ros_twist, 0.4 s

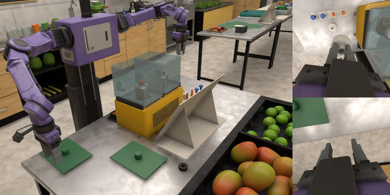R 519 -594 146, 1 0 -100, 100 0 1, 54. L 505 297 319, 0 0 -100, -30 -95 0, 22. Base. Camera 1238 -884 718, -58 68 -45, 77 64 -4

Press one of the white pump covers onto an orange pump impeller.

right_twist: {linear: {x: 0.000, y: 0.000, z: 0.000}, angular: {x: 0.00, y: 0.00, z: 0.00}}
right_gripper: {position: 0.054}
left_twist: {linear: {x: 0.001, y: -0.185, z: 0.144}, angular: {x: 0.00, y: 0.00, z: 0.00}}
left_gripper: {position: 0.000}
cmd_vel: {linear: {x: 0.000, y: 0.000}, angular: {z: 0.000}}
